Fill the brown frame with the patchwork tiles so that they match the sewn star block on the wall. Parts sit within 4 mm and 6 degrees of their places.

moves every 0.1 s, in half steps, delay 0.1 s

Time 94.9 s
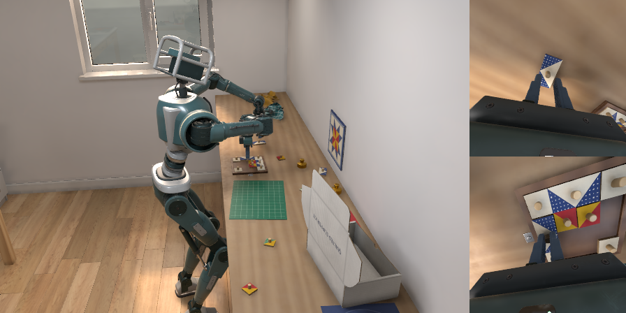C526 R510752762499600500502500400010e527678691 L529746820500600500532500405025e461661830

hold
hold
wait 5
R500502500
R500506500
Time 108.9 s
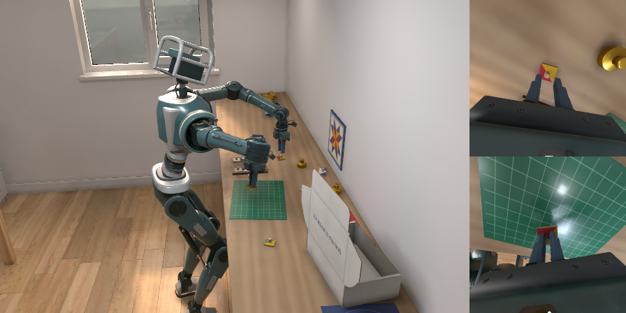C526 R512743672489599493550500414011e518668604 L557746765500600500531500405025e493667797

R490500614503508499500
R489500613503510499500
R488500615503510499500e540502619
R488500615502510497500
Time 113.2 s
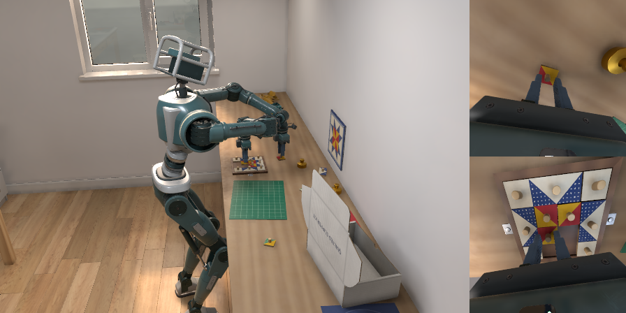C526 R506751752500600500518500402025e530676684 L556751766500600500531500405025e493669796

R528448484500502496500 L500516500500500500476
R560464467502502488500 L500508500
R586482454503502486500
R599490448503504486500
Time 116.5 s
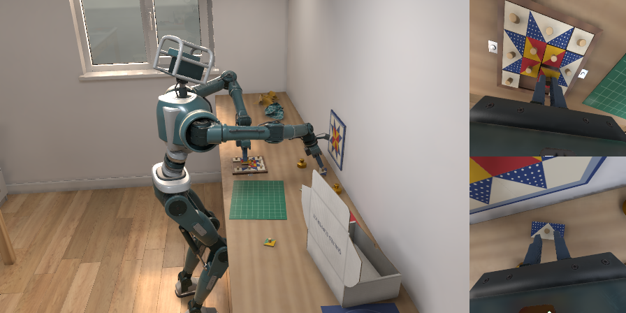C526 R603746721541591502505500400025e536675663 L506746741500600499512499401010e487655805

L498524499
L500522500
L500518500e505504496
L500512500
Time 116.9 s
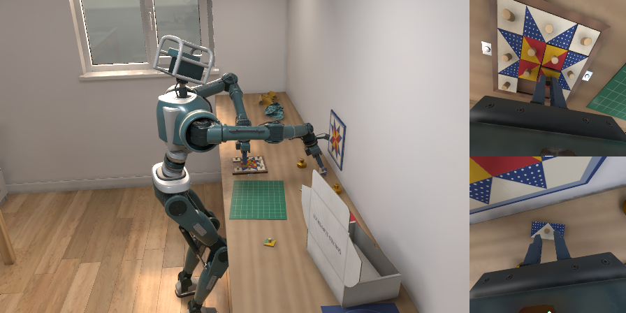C526 R603746721541591502505500400025e536675663 L506751742500600499511499401010e488658804

L502508501
L504504500
hold
L504500500
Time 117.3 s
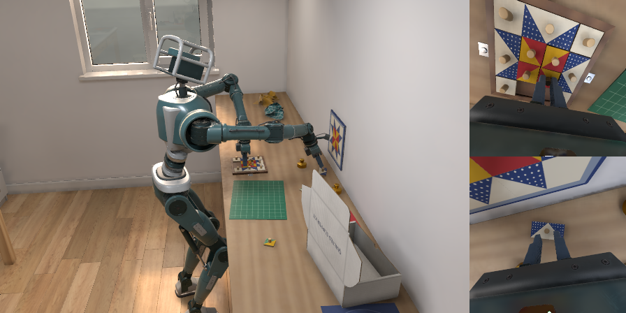C526 R603746721541591502505500400025e536675664 L506753742500600500511499401010e488658803

hold
hold
hold
R505506503 L500500500500500500515
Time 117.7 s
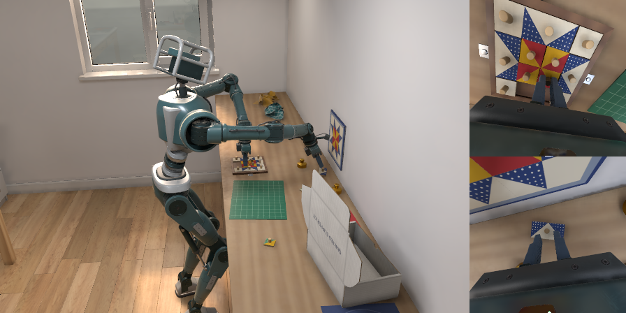C526 R603746721541591502505500400025e536675664 L507753742500600500511499401010e488658803

R510516503
R513526505
R514530503
R512526502 L500490500
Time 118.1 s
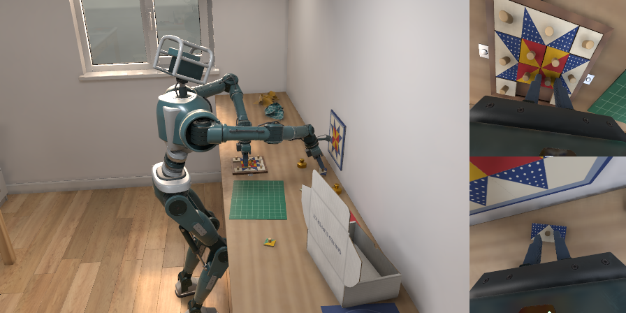C526 R605749722541591502505500400025e535678666 L507753742500600500511500401025e488658803

R511520501500500500476 L500476500
R504512500 L497456505500504500500
L490446513500512500500
L472456537500530500500
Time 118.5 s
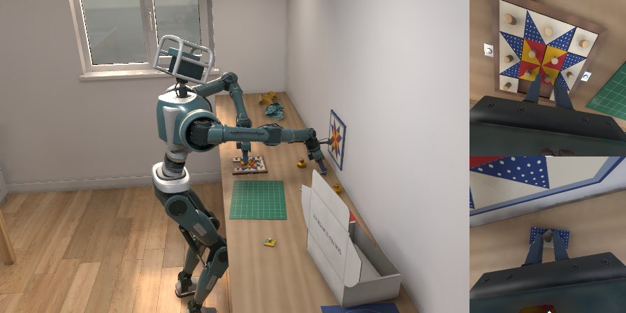C526 R607753722540591502505500400016e534681670 L506748742500600499510499400025e487655804

L454472561500550500500
L442486578500564500500
R500498500 L441490584500568500500e421484570
R496488500 L438492584502570501500e409500575
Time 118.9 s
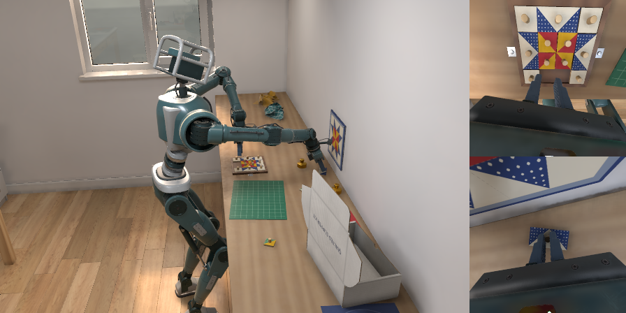C526 R607753722541591502505500400010e534681670 L498741753501600499478500402025e476650816

R491476500 L440492581502570501500e399520576
R480458498 L444494574502562501500e396534570
R468446496 L454494564500554500500e400530554
R448444486502498501500 L467494546500538500500e423524534
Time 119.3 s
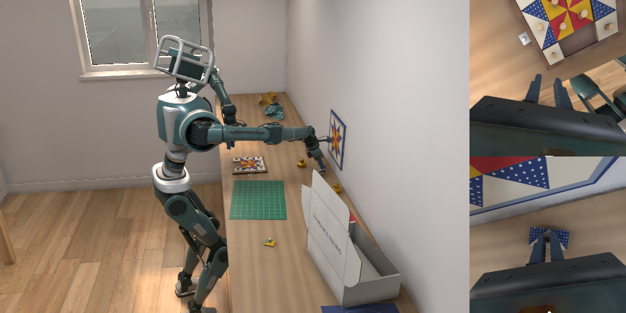C526 R605749722541591502505500400010e535678666 L486740770500600500436500423025e456653831

R429456480 L481496529502524501500e451518521
R408468475501498503500e501454429 L490500513502512501500e479510509
R397476478498496503500e498460439
R390482488498494503500e495468451 L500500500
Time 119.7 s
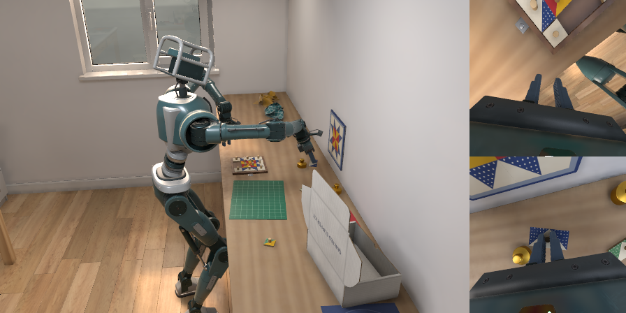C526 R591739719541591503507501400010e536668652 L481739777500600500422500438025e444657837

R386488498499494502500e495476468
R387494509499492502500
R389496522501492503500
R392504533501490503500
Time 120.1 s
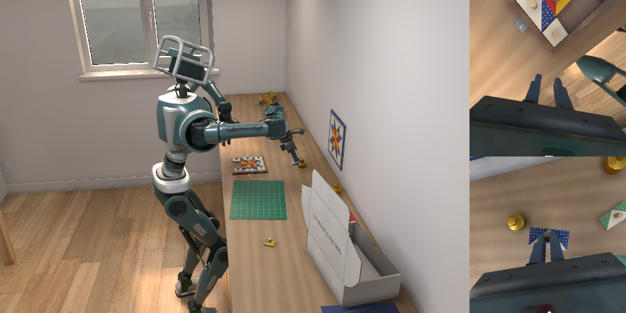C526 R568736718540592505511500401010e536662645 L481739777500600500422500438025e444657837

R392508540499490502500
R395514544500490500500e504502550
R394516548500490500500
R398518546500488500500
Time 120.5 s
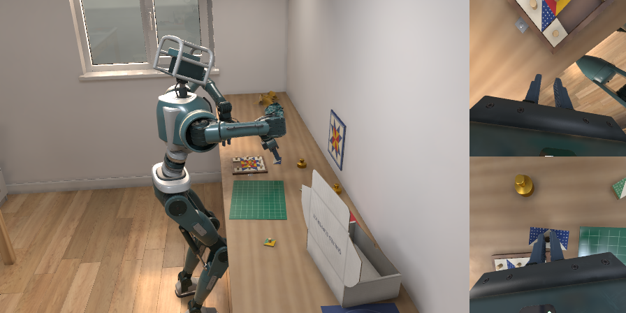C526 R545737726539592508518500402010e536663652 L481739777500600500422500438025e444657837

R398518546500488500500
R397516543501488498500
R394512541501488498500e487516580
R393508538501488498500e482514584
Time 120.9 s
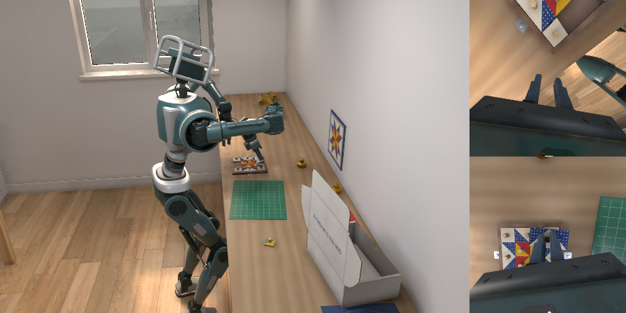C526 R524741735539592511526500403010e536666666 L481739777500600500422500438025e444657837

R393504538500488500500e477512586
R402502534500488500500e472512581
R420508528500490500500
R450512522
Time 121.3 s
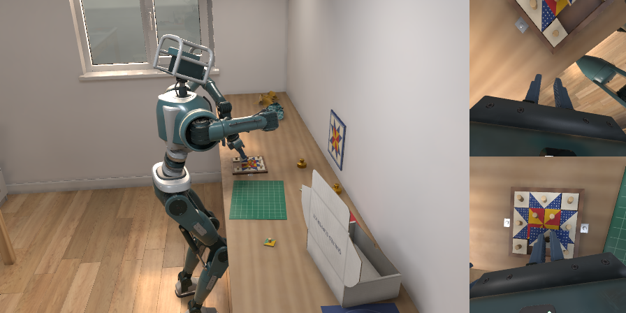C526 R503742743539591514534500406010e531669684 L481739777500600500422500438025e445657836

R482518515
R499516506499498502500
hold
hold
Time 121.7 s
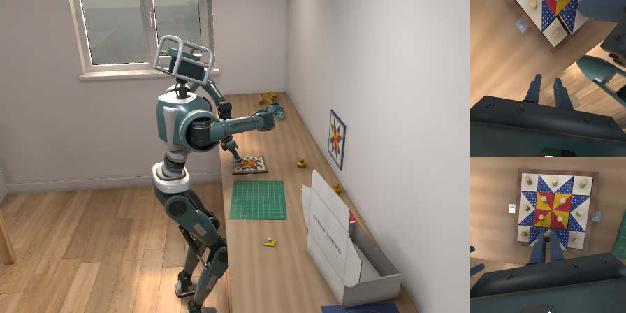C526 R496745746538591515537500407010e528672690 L481739777500600500422500438025e444657837

hold
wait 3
R500506500500502500500
R503514499
R503522499500502500500
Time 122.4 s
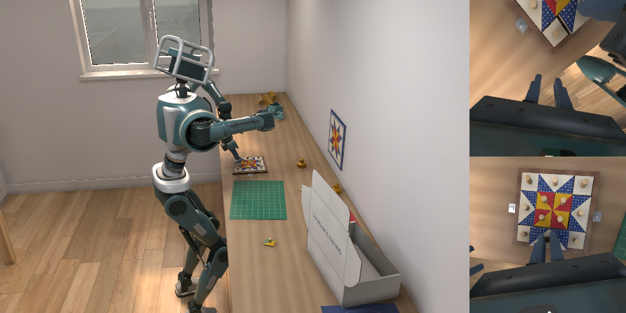C526 R496746746538591515537500407010e528672690 L481739777500600500422500438025e444657837

R500524500
R500520500
R500516500
R500512500
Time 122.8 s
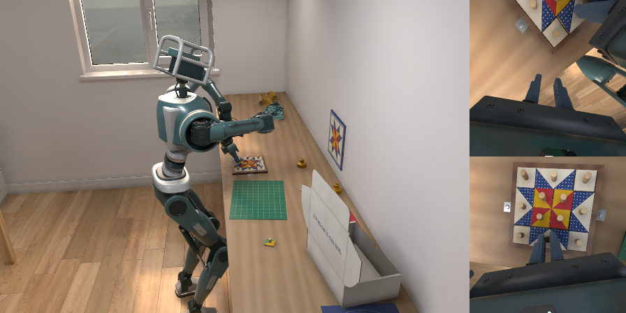C526 R497750746538591515536500407010e528675690 L481739777500600500422500438025e444657837

R500508500
R500504500
hold
hold
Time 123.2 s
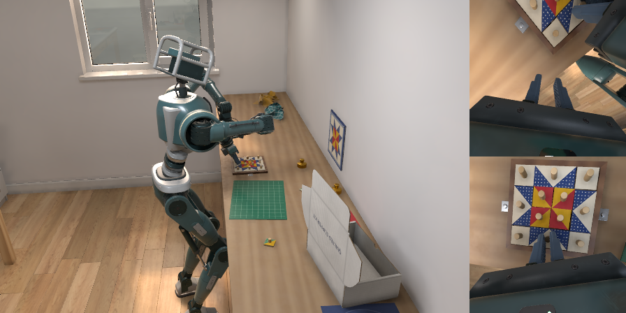C526 R497752746538591515536500407010e527676690 L481739777500600500422500438025e444657837

hold
R500500500500500500515 L496500511500500500515e480514507
L491500527e454526515
L482500552
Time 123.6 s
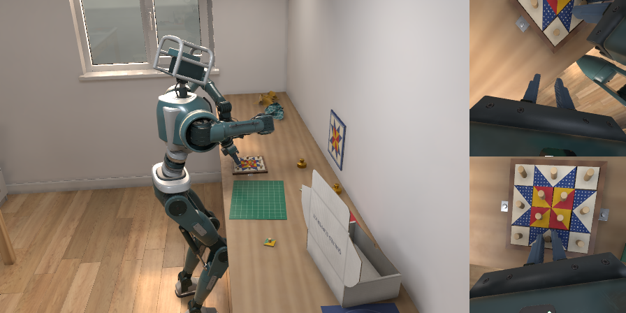C526 R497752746538591515536500407020e527676690 L481739778500600500422500438034e443658837

R498498499500500500516 L476498574
R497492498 L472500585
R492480498 L473500584
R487462495 L481500563
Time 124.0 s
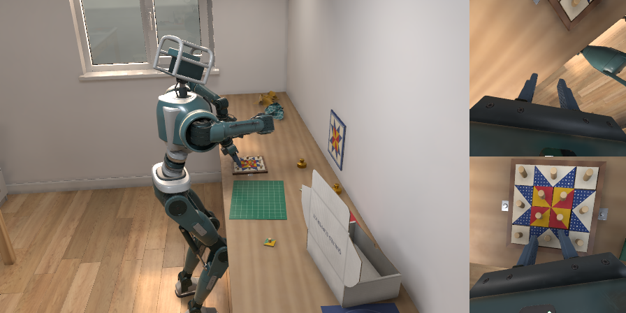C526 R496751746538591515536500407041e528676690 L476739794500600500422500438040e423664840

R485446494499500502500 L487500539
R504436498497500510500e513460482 L494500519
R528434504493500517500
R550432513492502523500
